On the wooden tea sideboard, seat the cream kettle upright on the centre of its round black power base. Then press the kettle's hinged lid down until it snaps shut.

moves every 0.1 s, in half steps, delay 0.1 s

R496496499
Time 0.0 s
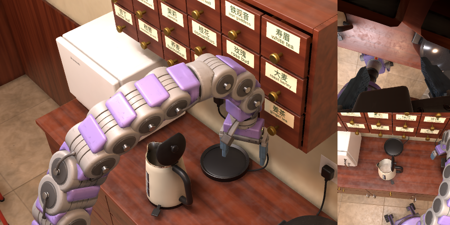C541 R521771508500600501592500461094e475686478

B495500506
B481501520
B466502537
B457503547
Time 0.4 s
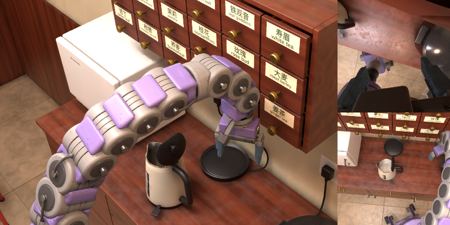C541 R516772509500600500594500465094e472686476

B457502547
B465502539
B481501522
hold
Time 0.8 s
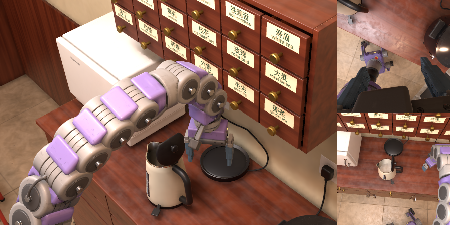C541 R497771507500600501597500477094e459686470

hold
hold
hold
hold
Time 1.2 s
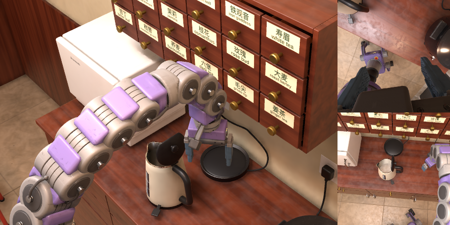C541 R498771507500600501597500478094e458686470

hold
R487510507506494497497
R478524518513486495490
R464544529520476491500
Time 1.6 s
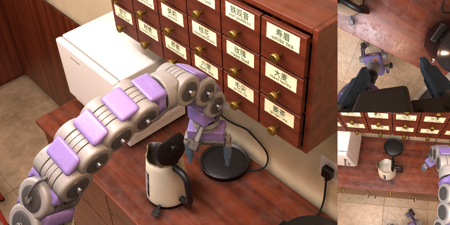C541 R496773509501600504598499481087e458686469

R456562541528470482493
R449570545530466476500
R449570548529464472492
R455572545524466465500
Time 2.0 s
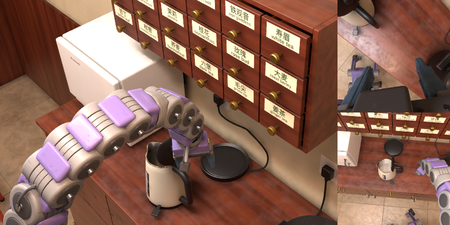C541 R487788518512596524599487503073e453689465

R457570542522468463493
R463566534517472464500
R470562526513476466500
R472560523507478466493
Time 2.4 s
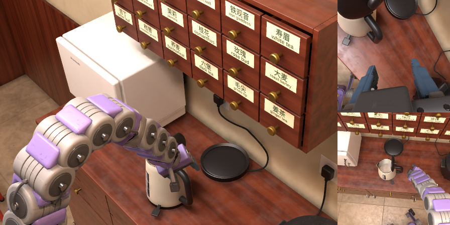C541 R479803527530586541589459521062e444697474

R477564519505480463500e414578597
R481568515502480460494e411600595
R488568513499482458500e405618592
R490572507496484455500e399638584
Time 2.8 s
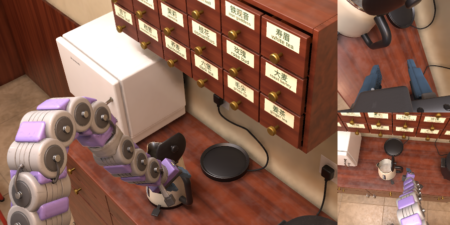C541 R475818532546574549570436532049e426714494

R493558504495488459500
R496540502495492470500
R497522500497496483500
R499506499500498492497
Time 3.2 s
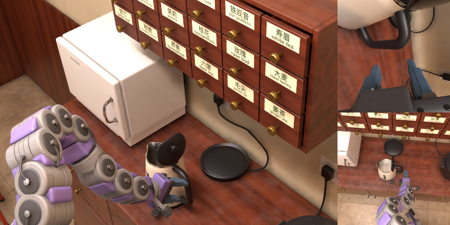C541 R475830533560563550549422540049e407739507

R500500497501500499500
hold
hold
hold
